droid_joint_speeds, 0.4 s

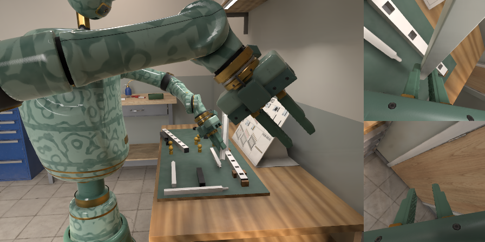R joints 48 86 -35 104 -130 72 113, 510 -520 340, 67 -11 -73, 66 -36 66, 28. L joints 72 34 -96 103 56 -61 137, 511 66 110, 50 -32 -81, 42 -73 54, 15. Torso joints 415. Base. Camera 319 -891 455, 4 97 -23, 100 -5 -3

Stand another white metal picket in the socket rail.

[0.01, 0.00, 0.00, 0.00, 0.00, 0.01, -0.01, 0.75, 0.22, -0.26, -0.36, -0.08, -0.31, -0.66, -0.47, 1.00, -0.002, 0.000, 0.000, 0.000]
